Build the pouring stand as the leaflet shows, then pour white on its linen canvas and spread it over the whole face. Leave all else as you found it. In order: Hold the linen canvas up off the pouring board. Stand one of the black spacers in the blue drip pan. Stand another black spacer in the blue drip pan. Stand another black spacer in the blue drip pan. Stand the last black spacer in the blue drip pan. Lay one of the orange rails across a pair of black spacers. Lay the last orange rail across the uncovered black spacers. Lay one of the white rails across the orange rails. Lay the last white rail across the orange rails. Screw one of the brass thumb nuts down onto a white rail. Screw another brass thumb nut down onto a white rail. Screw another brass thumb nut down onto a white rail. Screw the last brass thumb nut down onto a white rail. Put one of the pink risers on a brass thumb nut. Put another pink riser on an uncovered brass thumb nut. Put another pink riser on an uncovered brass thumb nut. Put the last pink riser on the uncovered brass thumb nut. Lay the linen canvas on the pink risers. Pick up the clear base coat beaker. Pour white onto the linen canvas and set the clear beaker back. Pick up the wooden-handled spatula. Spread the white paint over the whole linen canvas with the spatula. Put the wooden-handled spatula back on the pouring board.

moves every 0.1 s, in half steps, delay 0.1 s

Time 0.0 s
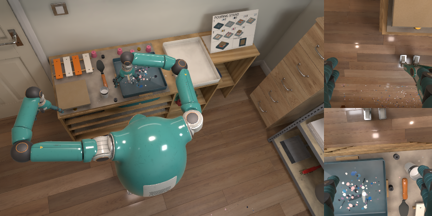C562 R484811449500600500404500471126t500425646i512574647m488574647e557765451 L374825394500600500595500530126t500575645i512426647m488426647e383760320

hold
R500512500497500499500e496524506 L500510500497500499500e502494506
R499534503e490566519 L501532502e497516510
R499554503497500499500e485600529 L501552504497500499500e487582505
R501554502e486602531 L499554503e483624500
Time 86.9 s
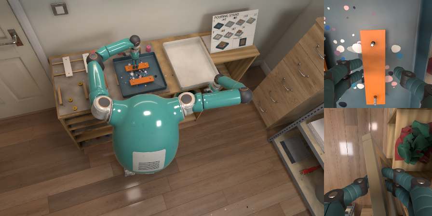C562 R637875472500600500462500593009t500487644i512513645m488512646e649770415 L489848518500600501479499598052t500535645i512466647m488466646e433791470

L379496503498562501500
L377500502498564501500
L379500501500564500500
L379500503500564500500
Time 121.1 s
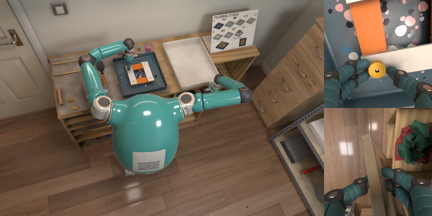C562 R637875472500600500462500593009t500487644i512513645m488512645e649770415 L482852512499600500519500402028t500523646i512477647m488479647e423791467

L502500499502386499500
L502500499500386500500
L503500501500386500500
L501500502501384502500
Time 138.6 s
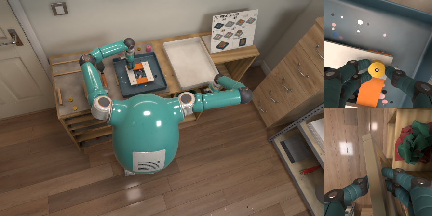C562 R637875472500600500462500593009t500487644i512513646m488512645e649770415 L482852513500600500453500588020t500519645i512480647m488483647e423792467

L502500499498596501500t500483493
L501500497500612500500i500513495m500512495
L501498497500616500500i500513496m500512496
L499498498500614500500
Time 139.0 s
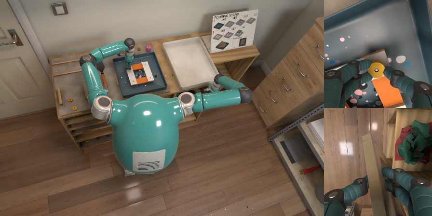C562 R637875472500600500462500593009t500487644i512513646m488512645e649770415 L482853513500600500520500598017t500517645i512481646m488484646e424792467

L499500498500614500500t500481492i500515495m500514495
L499500498499614498500t500484493i500513496m500512496
L497498499497616499500
L497498499498616501500
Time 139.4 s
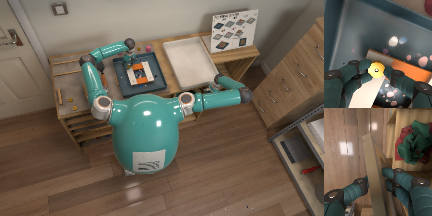C562 R637875472500600500462500593009t500487644i512513646m488512645e649770415 L483853513500600500586500550017t500517645i512482646m488484646e424792467

L497500499500610500500t500482492i500513495m500513495
L497500499500594500500t500480491i500515494m500514494
L497498499500578500500t500478489i500517493m500516493
L498498501500570500500t500477489i500518493m500517493
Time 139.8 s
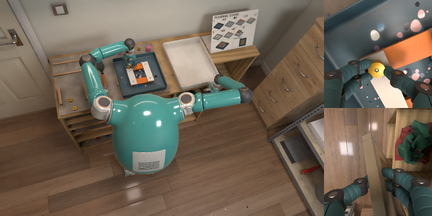C562 R637875472500600500462500593009t500487644i512513646m488512645e649770415 L482853512499600500598501478017t500517645i512482646m488484646e424792467

L498498501499566498500t500479490i500516494m500515494
L498498501499566498500t500478490i500517494m500516494
L498498501500566500500t500477489i500518493m500517493
L498498501500566500500e499490498
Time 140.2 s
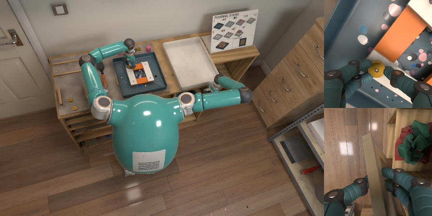C562 R637875472500600500462500593009t500487644i512513646m488512645e649770415 L482853512500600500576500435017t500517645i512482646m488485646e423792467

L498498501500566500500
L498498501500566500500
L498498501500566500500
L499498503499566498500
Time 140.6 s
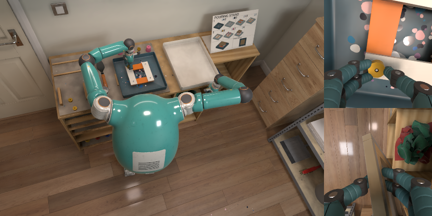C562 R637875472500600500462500593009t500487644i512513646m488512645e649769415 L482853512499600500537500407016t500517645i512482646m488485646e423791466

L499498503499562498500
L499498503500548500500
L501498502500534500500
L501498502500526500500
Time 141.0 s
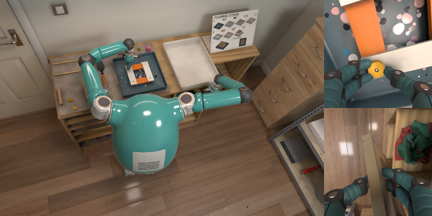C562 R637875472500600500462500593009t500487644i512513646m488512645e649770415 L482853512500600500499500400016t500517645i512482646m488485646e423791466

L501498502500522500500
L500500500500498500500
hold
hold
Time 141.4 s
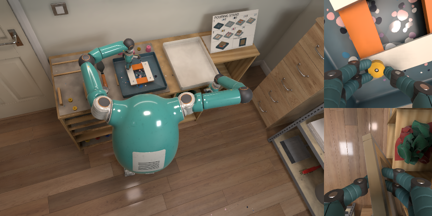C562 R637875472500600500462500593009t500487644i512513646m488512645e649770415 L481853512500600500493500400016t500517645i512482646m488485646e423791466

hold
Ri500482492m500487495
Lt500480491i500515495m500514495
Lt500491497i500507498m500506498
Lt500501500i500499500m500499500
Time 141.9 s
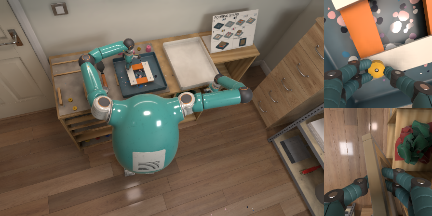C562 R637875472500600500462500593009t500487644i512513646m488512646e649770415 L482853512500600500493500400017t500517645i512482646m488485646e423791466

Lt500502500i500498500m500498500
Lt500503500i500497500m500497500
Lt500503500i500496500m500496500
Lt500505500i500495500m500493500
hold
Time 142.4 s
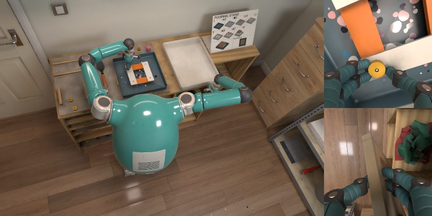C562 R637875472500600500462500593009t500487644i512513646m488512646e649770415 L481853512500600500493500400024t500521645i512478646m488481646e423791466

Lt500503500
hold
hold
L495484498500496500500
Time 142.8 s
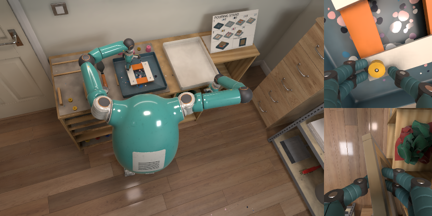C562 R637875472500600500462500593009t500487644i512513646m488512646e649770415 L482853512500600500493500400032t500525645i512475646m488476646e423791466

L487464494500486500500
L457458482500458500500i500501500
L421470466500428500500
L396484456500408500500
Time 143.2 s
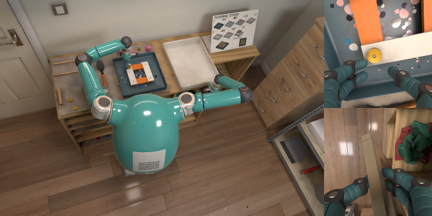C562 R637875472500600500462500593009t500487644i512513646m488512646e649770415 L475846509500600500514500401033t500525645i512475646m488476646e419788465

L385494451500400500500
L385500450498400501500
L385500450498400501500
L382500448500398500500e423476409
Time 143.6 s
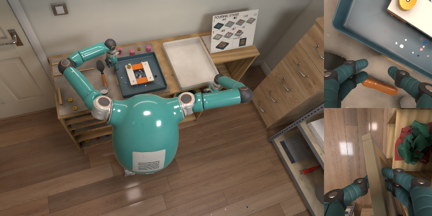C562 R637875472500600500462500593009t500487644i512513646m488512646e649770415 L451845499500600500576500435032t500525645i512476646m488476646e399785451

L382500448500398500500e432472406
L387500449498400501500e443476406
L387500451498400501500e455474408
L385498451498402501500
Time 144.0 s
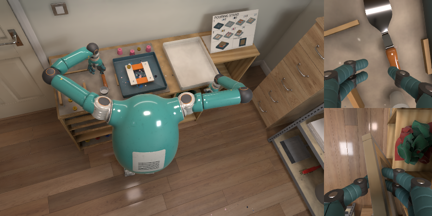C562 R637875472500600500462500593009t500487644i512513646m488512646e649770415 L426845488500600500600500505032t500525645i512476646m488476646e384780430

Rm500486494 L385500450500402500500
L382500448501400502500
L383500450499400503500
L385500451498402501500
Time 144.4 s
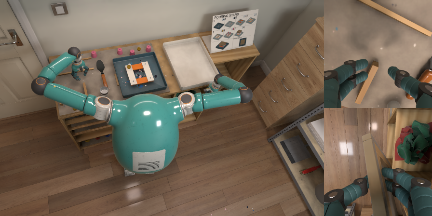C562 R637875472500600500462500593009t500487644i512513646m488512646e649770415 L401845477500600500570500571032t500525645i512476646m488476646e377774410

L385500451500404500500
L387500451501404502500
L394502452499408503500
L418514465498426501500
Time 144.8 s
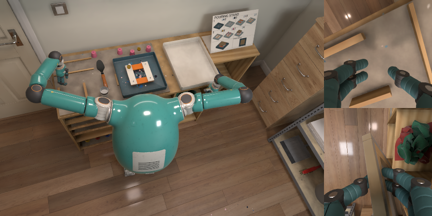C562 R637875472500600500462500593009t500487644i512513646m488512646e649770415 L377845467500600500506500600032t500525645i512476646m488476646e376769395

L449526479500446500500
L477522490501468502500
hold
L500500500
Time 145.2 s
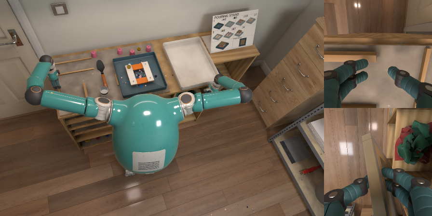C562 R637875472500600500462500593009t500487644i512513646m488512646e649770415 L367849462500600500471500596032t500525645i512476646m488476646e376768392

hold
hold
B495496500
B486489500
B475481500
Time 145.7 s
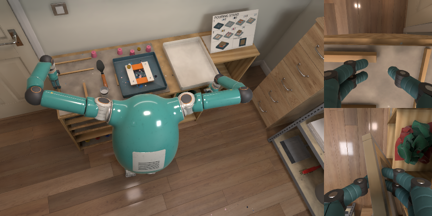C562 R637875472500600500462500593009t500487644i512513646m488512646e650770414 L367849462500600500472500596032t500525645i512476646m488476646e377768391

B467474500
B463471500
B464471500
B470476500
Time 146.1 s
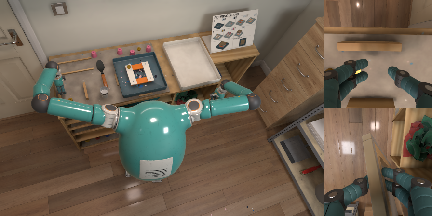C562 R649875460500600500462500593009t500487644i512513646m488512646e661770403 L379849450500600500472500596032t500525645i512476646m488476646e388768380

B479483500
B490492500
hold
hold
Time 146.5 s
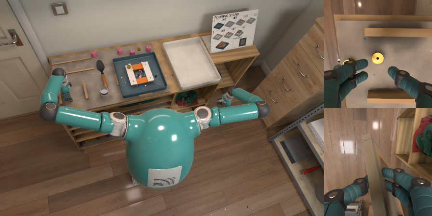C562 R659875451500600500462500593009t500487644i512513646m488512646e670770394 L389848441500600500472499596032t500525645i512476646m488476646e397768371

hold
hold
hold
hold
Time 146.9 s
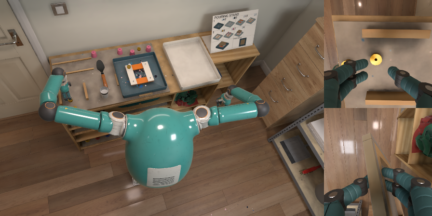C562 R658875452500600500462500593009t500487644i512513646m488512646e670770395 L388849442500600500472500596032t500525645i512476646m488476646e397768372

hold
L500518500
L501538497
L501554497
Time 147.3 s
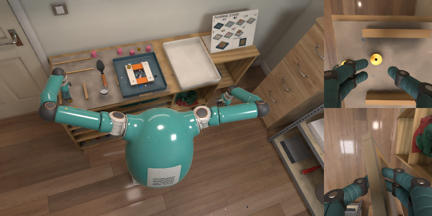C562 R658875452500600500462500593009t500487644i512513646m488512646e670770395 L388850442500600500472500596032t500525645i512476646m488476646e397768372

L501560497
L500550500
L500532500
L500514500
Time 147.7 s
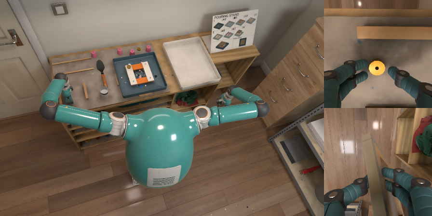C562 R658875451500600500462500593009t500487644i512513646m488512646e670770395 L388861442500600500472500596032t500525645i512476646m488476646e396771375

L500504500
hold
Lt500501500
Lt500497500i500504500m500503500
Rt500519491m500485493 Lt500496500m500504500
hold
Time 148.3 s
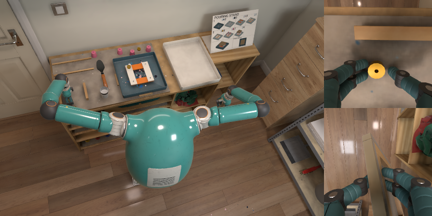C562 R658875451500600500462500593009t500487644i512513646m488512646e670770395 L388863442500600500472500596032t500525645i512476646m488476646e396772375

Lt500495500i500505500m500504500
Lt500495500m500504500
Lt500495500m500504500
Lt500495500i500506500m500504501
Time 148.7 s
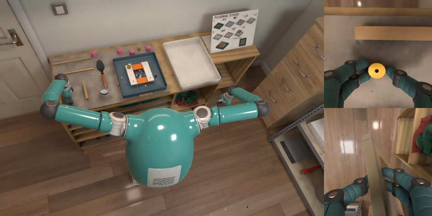C562 R658875451500600500462500593009t500487644i512513646m488511646e670770395 L388863442500600500472500596025t500521646i512476647m488481646e396772375

L500506500t500494500m500504501
Lt500497500i500506500m500499500
Lt500499499i500507499m500499499
Lt500497499i500502499m500503499
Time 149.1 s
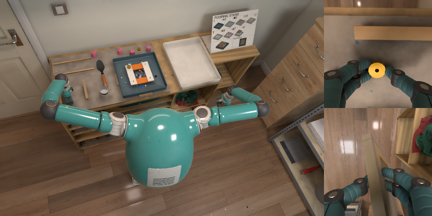C562 R658875451500600500462500593009t500487644i512513646m488511646e670770395 L388862442500600501472499596021t500519646i512480647m488482647e396772375

Lt500491497i500506498m500509498
Lt500484494i500510496m500512496
Lt500481492i500513495m500514495
L501502497i500512496
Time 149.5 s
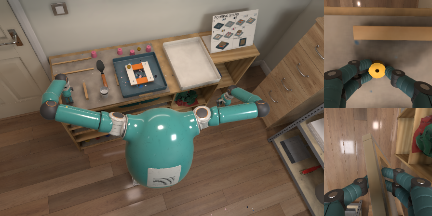C562 R658875451500600500462500593009t500487644i512513646m488511646e670770395 L388863442500600501472499596018t500518646i512482646m488484646e396772375

L504482499t500482493
L510458503
L526426513500496500500
L547410523500490500500
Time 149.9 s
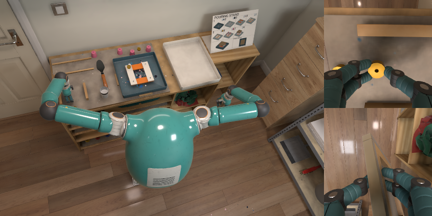C562 R658875451500600500462500593009t500487644i512513646m488511646e670770395 L389857443500600500471500596017t500517645i512482646m488484647e396770374

L568412534500482500500
L587428542500472500500
L600458550497458499500
L609482555497446499500
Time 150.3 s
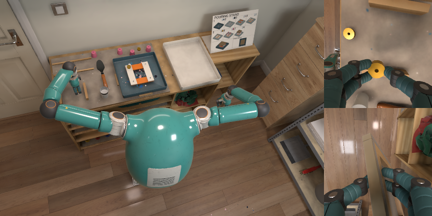C562 R658875451500600500462500593009t500487644i512513646m488511646e670770395 L405840450499600501456499590017t500517645i512482646m488484647e397769375

L612496558500442500500e506526579
L613498556500442500500
L613498556500442500500
L611502556500442500500
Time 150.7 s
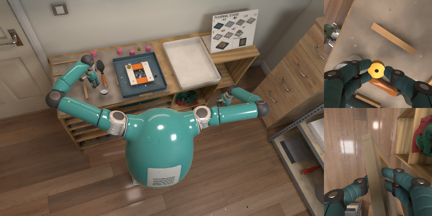C562 R658875451500600500462500593009t500487644i512513646m488511646e670770395 L429838462500600500423500564017t500517645i512482646m488484647e398774392

L611502556502444499500
L613500556502446499500
L613500556500448500500e558514598
L613500556500448500500
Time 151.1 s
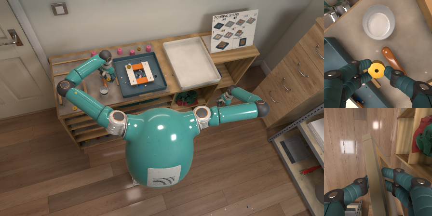C562 R658875451500600500462500593009t500487644i512513646m488511646e670770395 L453839474500600500404500529017t500517645i512482646m488484647e406780412

L613500556500448500500
L610504554502448499500
L603518551502452499500
L590534545502460499500
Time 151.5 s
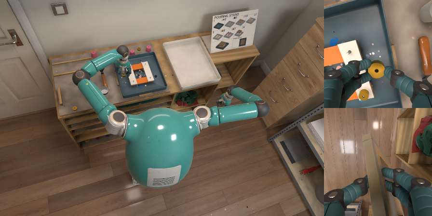C562 R658875452500600500462500593009t500487644i512513646m488511646e670770395 L477839486500600500400500492017t500517645i512482646m488484647e422783432

L565542531500474500500
L537538518502486499500t500484494m500514495
L514522508
L503508501
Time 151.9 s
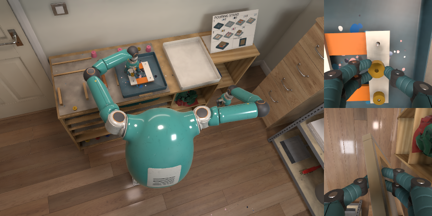C562 R658875452500600500462500593009t500487644i512513646m488511646e670770395 L489847492500600500403500475017t500517645i512482646m488484647e434788441

hold
hold
L503500484
L507502467
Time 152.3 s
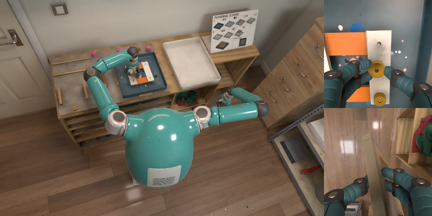C562 R658875451500600500462500593009t500487644i512513646m488511646e670770395 L489848492500600501403500475017t500517645i512482646m488484647e434788441

L508502459
L508502459
L508506469
L504508483
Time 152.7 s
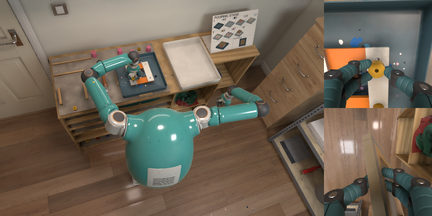C562 R658875451500600500462500593009t500487644i512513646m488511646e670770395 L491848483500600501403500475017t500517645i512482646m488484647e431788439

L500512494498500501500
L499514498
L500510500
hold
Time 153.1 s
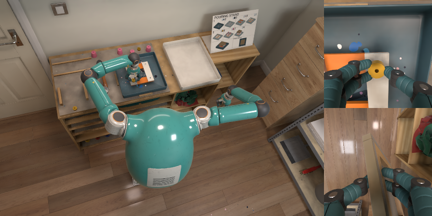C562 R658875451500600500462500593009t500487644i512513646m488511646e670769395 L492850482500600500403500475017t500517645i512482646m488484646e430789439

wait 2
L500502500
L500498500
L502498499m500515494
hold
